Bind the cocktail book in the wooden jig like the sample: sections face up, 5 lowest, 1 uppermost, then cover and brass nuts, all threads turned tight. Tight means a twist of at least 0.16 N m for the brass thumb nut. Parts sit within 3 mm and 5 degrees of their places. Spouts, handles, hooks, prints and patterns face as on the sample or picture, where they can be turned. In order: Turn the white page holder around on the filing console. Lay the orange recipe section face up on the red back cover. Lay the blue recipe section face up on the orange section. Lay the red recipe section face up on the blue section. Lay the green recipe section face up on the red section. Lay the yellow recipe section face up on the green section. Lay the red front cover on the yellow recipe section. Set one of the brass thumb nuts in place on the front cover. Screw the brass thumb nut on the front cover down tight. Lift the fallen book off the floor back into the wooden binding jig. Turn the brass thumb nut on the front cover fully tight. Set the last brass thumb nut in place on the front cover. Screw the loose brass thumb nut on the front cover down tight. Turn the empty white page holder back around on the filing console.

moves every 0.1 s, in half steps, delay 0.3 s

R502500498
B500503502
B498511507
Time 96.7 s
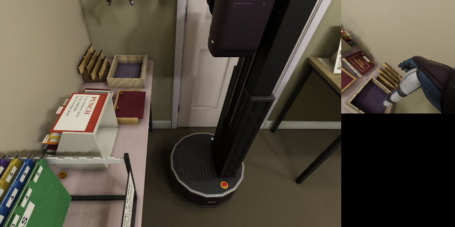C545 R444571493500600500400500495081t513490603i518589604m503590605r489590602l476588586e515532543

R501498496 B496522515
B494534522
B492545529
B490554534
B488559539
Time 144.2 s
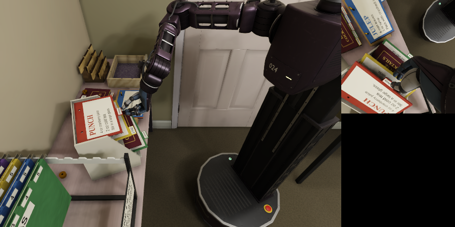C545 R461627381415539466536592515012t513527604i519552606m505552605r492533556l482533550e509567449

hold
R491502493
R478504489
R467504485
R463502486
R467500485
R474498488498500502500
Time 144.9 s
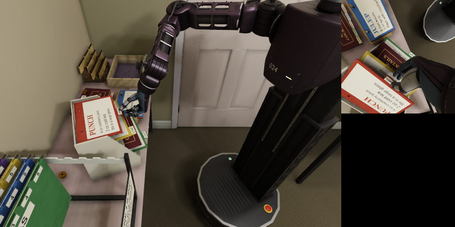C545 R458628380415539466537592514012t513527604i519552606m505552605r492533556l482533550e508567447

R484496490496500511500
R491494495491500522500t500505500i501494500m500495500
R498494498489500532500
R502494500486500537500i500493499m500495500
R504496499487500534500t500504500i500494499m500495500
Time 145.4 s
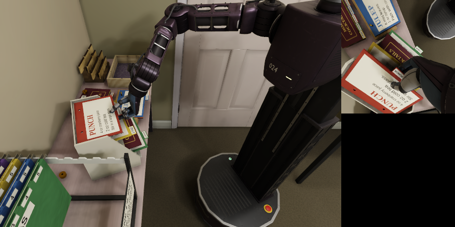C545 R451628377413535465533594513012t513527604i519552606m505551605r492533556l482533550e507568443

R506496499488500528500t500501500i500496500m500495500
R511496502493500519500t501509497i499496498m500497498
R519498505496500511500t503526487i496488494m499490493r500500498l500500498
R532498511497500507500t506539474i494481489m498483488
R547498517497500507500t507540471i494479488m498481487r500500497
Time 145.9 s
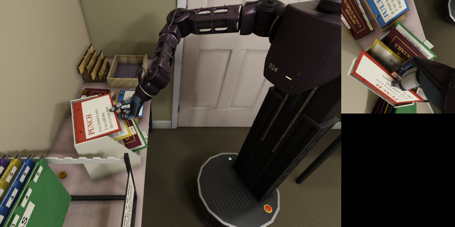C545 R451626377407509463508600503002t513530605i521544606m505544606r492533556l482533550e509574447

R567496524497498509500t507540471i494478487m497480486l501500498
R580498531497500509500t507539472r500500498e521506543
R591498536497500509500r500500498l501500498
R600498538r500500498l500500498
R598492545498502502500
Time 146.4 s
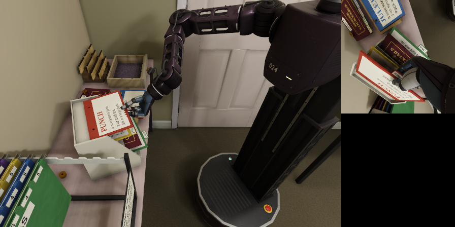C545 R461625381407502462502600500000t513534603i520544605m505544604r492533553l483533547e512577453

R590484556500506500500r500500498l500500498
R571482576502510498500
R552482595501512496500
R528490607501514496500r500501499l500501499
R508500612501514496500
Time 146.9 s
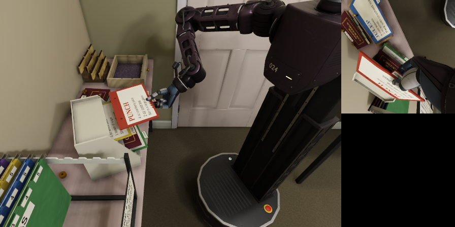C545 R483623392406499465499600499000t513534603i520544605m506544604r492533550l482533545e519578465

R487514609501514496500
R472528604501514494500r499501499l500501499
R461542596501516494500
R453556585503516493500
R448572569503514495500
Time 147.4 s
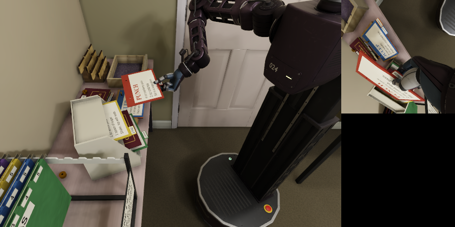C545 R486624418403503475503600500000t513534603i520544605m506544604r492534548l482534544e533570483

R448584553501514496500r500501499
R453590536501514494500
R459584523501514494500e459532462
R467570509501514494500e463534461
R474556502501512496500e468528465
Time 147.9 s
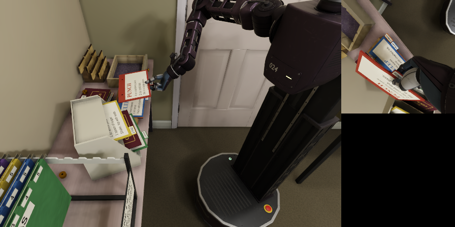C545 R474640436401507487507600500000t513534603i520544605m506544604r491535547l482535543e537570486

R486542498501510496500
R492524499502508498500
R498510498
hold
hold
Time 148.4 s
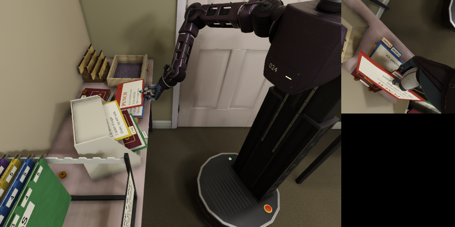C545 R467654439401511497511599500000t513534603i520544605m506544604r492536547l482535543e529577478

hold
R502514498497502507500
R501526496496504513500
R503532495496504513500
R504522497497502509500
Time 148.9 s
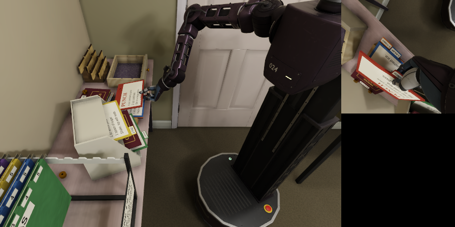C545 R467655439401512498512599500000t513534603i520544605m506544604r492536547l482535543e528578476

R502514500
R502510498
R502510498
R502510500
R500508500502500498500
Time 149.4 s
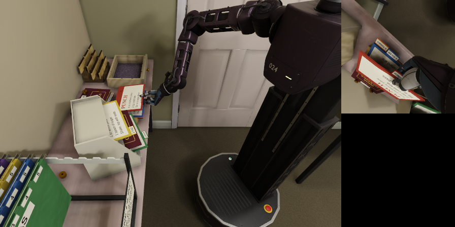C545 R467661439400504500504600497000t513534603i520544605m506544604r492536547l482535543e528584474

R500506498501500496500
R502502498499500496500
hold
hold
hold
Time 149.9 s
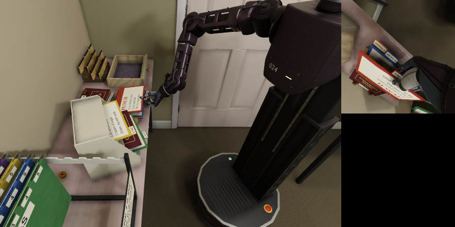C545 R467663438400506500506600498000t513534603i520544605m506544604r492536547l482535543e527585473

hold
R500498500
hold
hold
R502498500t508539472i494477486r500501500
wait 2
R500500498501500492500
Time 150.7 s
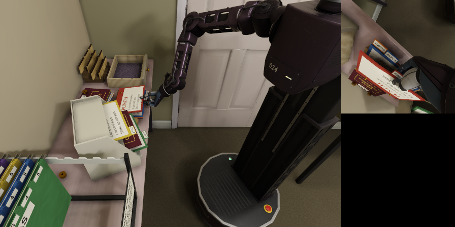C545 R467663439400507500507600497000t513534603i520544605m506544604r492536547l482535543e527585473

R498500498501500482500t505531482i496482491m498485491
R498496498501500471500t502512495i499494497m499494497
R498494498503500467500t500499500i500501500m500501500
R500492498504500465500t500497500i500503500m500503500
R500494498504498463500t500496500i500505500m500505500
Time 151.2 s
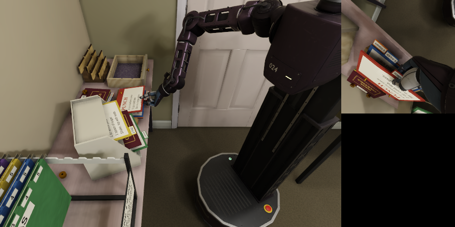C545 R467664439401512500512599498000t513534604i519544605m506544604r492536547l482535543e527584473

R498496498502498463500t500495500i500506500m500506500r500498502l500500502
R498500498500500464500i500504500m500504500r500499502l500499503
R504504497500502464500r500498505l501498505
R510506498498502466500l500499503
R516506497498500478500l500500503
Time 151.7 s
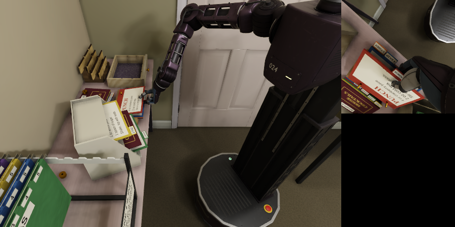C545 R467663439408540500540592501008t513529604i520550605m505550605r492536548l482535543e524576472

R518506499r500500502l500500501
R524508498t500500501l500500501
R530508499r500500502l500500501
R538496498501500504500
R542482499502500510500r500500502
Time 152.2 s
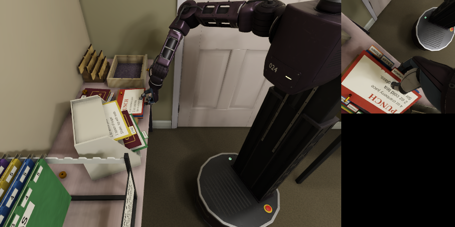C545 R469665438419558500558581500013t513527604i520552605m506552605r492534553l482533548e521573470

R532482499l501500501
hold
hold
hold
hold
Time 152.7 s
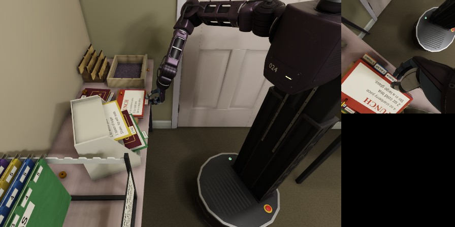C545 R477664439416555500555584500013t513527605i520552605m506552605r492534555l482533549e525573474

hold
R504490487498496502500
R508484472499490504500
R512480451499484506500e493494493
R516482435499480508500
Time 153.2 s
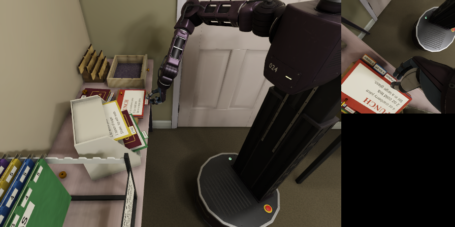C545 R477664439416555500555584500013t513527605i520552605m506552605r492534556l482533550e525573475

R516484412498478511500
R516488398498476511500
R514492388497476509500
R510494389497476509500
R503496392497476509500
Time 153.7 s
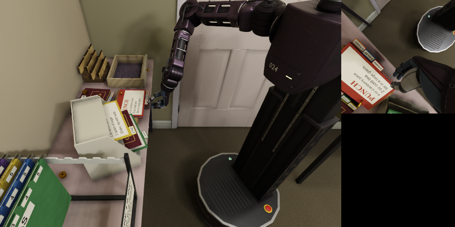C545 R480660424414549487549587506013t513527605i520552605m506552605r492534556l482533550e523573472

R495500406497476509500
R487504423499478508500
R481506444499480508500
R480506465499484506500
R485506482499488504500
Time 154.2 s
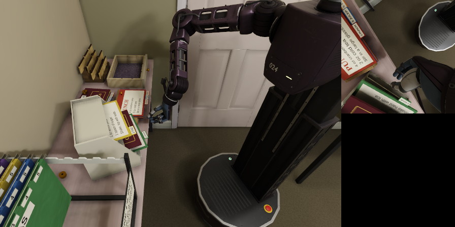C545 R480659399415543469541590514013t513527605i520552605m506552605r492534556l482533550e515578459

R493502493498492502500
hold
hold
hold
R489502494
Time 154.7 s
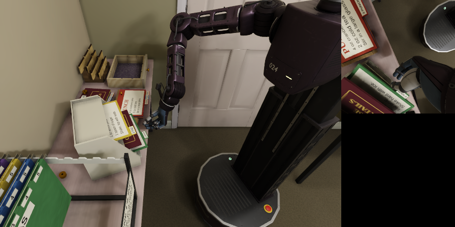C545 R477660392417540460536592517013t513527605i520552605m506552605r492534556l482533550e513580454

R476502488
R467502483e488496474
R467502481e488494474
R469500483e488494474
R473500486498500502500
R482496491496500511500
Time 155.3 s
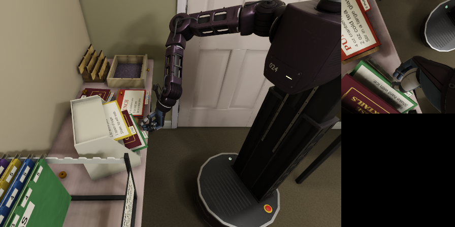C545 R473661390417539460536592517013t513527605i520552605m506552605r492534556l482533550e512580451

R491496493491500522500t500506500i500495500m500496501
R498494498487500531500
R502496500483500535500t500506500i500494500m500495500
R504494499483500533500t500506500i500494500m500494500
R506496499486500529500t500504500i500496500m500494500
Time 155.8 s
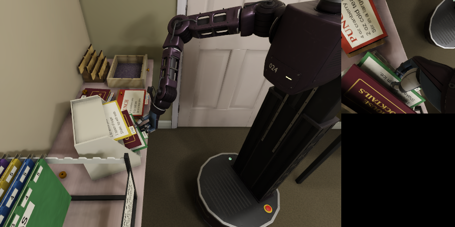C545 R467660388415533459530594515011t513528605i520551606m506551605r492534556l482533550e511581448

R509496503491500520500t501511496i499495498m499496498r500500499
R517500505494500511500t504529485i497487493m498489492r500500498l500500498
R531498513497500507500t507541471i495480488m498482486r500500497
R546498521497500507500t508542468i493478487m499479485l500500498
R564498530497500507500m501480486r500500498l500500498
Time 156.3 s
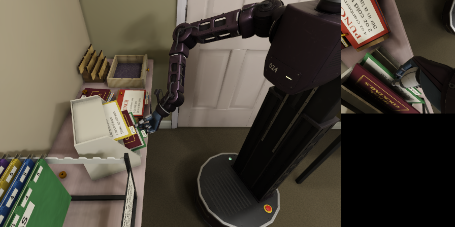C545 R467659388410507456507600503000t513532606i520545606m506545606r492534556l482533550e517590453

R577498534497500509500t507541469m499480487r500500498
R590498540497500509500r500500498l500500498
R595494545497500507500
R590482552498502502500r500500498l500501498
R572468559500508500500
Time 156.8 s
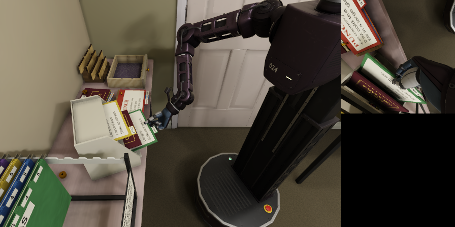C545 R478658393410501456501600500000t513535604i521545605m505545605r492534552l482533547e522592460

R544454574502514498500r500500498l500501498e528454560
R518446584501518496500e528438562
R486446589501518494500
R466452589501518494500t507540470i494477487r500501499
R445464586501520496500
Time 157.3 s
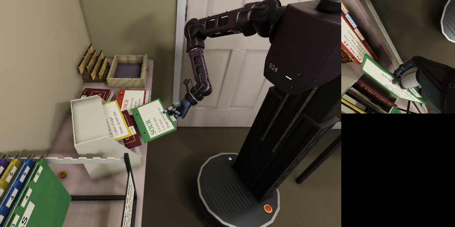C545 R497653407408500460500600500000t513535604i521545605m505545605r492534549l482534544e530589473

R432474582501520496500
R423492573501520494500
R418508566501520494500i495476486r499501499
R419528552501520494500
R431544534503518493500
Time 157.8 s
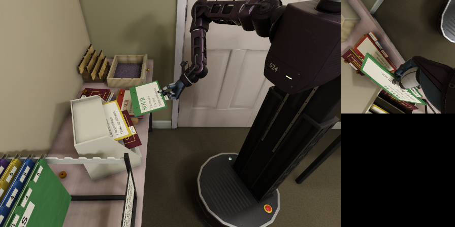C545 R488643429403505475505600500000t513535604i519545605m505545605r492535548l482535543e537574485

R446548519503518493500
R462544506501518496500
R478534502501514496500
R488524498502510498500
hold
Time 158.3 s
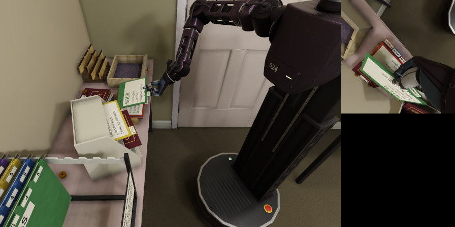C545 R470650441401510490510600500000t513535604i519545605m505545605r491535547l482535543e534575482

hold
hold
R502514502502500510500
R502526502503498520500
R504528501503498518500
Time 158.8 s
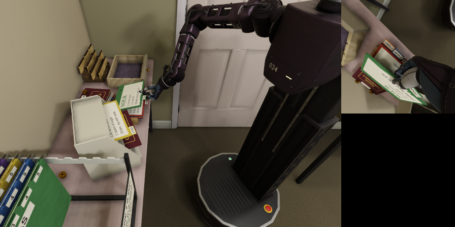C545 R467655441401512498512599500000t513535604i519545605m505545605r491535547l482535543e531579478

R504516497
R502506498500500498500
R500502498501500494500
R500500498501500492500
R500498498500500490500
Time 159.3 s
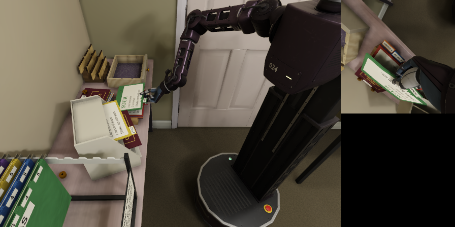C545 R467659442400502497502600502000t513535604i519545605m505545605r491535547l482535543e531584476

R500500498500500490500
R498500500501500492500
R500502500501500494500
hold
hold
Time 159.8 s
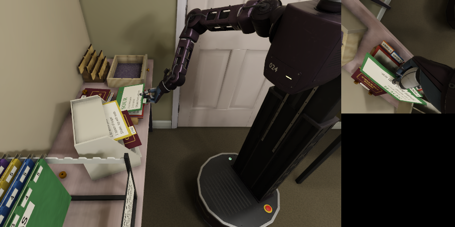C545 R467660441400509497509600502000t513535604i519545605m505545605r491535547l482535543e530583476

hold
R500498498499500496500
R498498498500500490500t504532480i496481490m499485490
R498496498501500480500t501512495i499493497m500494497e490476500
R500496498499500470500t500499500i500501500m500501500
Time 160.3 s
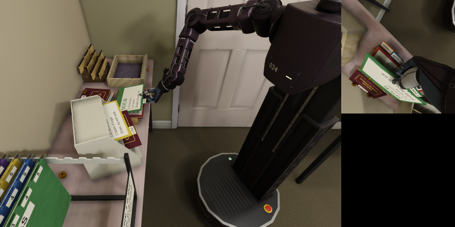C545 R467661442401512497512599502000t513535604i519545605m505545605r491535547l482535543e530582476

R500494498498502464500t500497500i500504500m500503500
R498494498498502462500t500496500i499505500m500505500
R498502498500500464500t500494500i500506500m500506500r500500503l500500501
R500510498500500464500i500503500r500499503l500498505
R506512499500500465500t500497500r500499506
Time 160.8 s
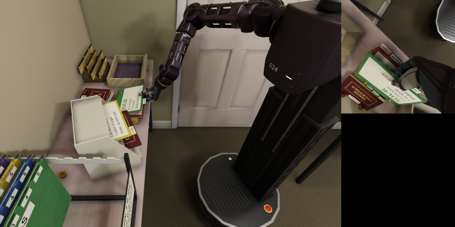C545 R466661442406533497533595502004t513532604i520548605m505548605r491535547l482535543e528577476

R512504498501500469500m500499500l500500502
R516500497501500480500r500499504l501500501
R520500497r500500502l501500501
R524502500
R530504499r500500501l500500501
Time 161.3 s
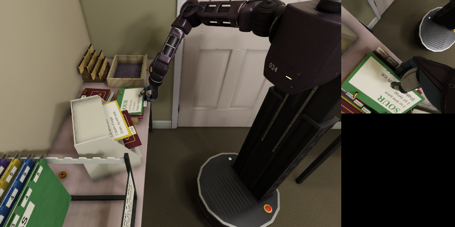C545 R467663442418557497557582502013t513527604i520552606m505552605r491534553l481533547e524573473

R536500500499500506500l500500501
R542496499500500510500l500500501
R533494501500500510500
hold
hold
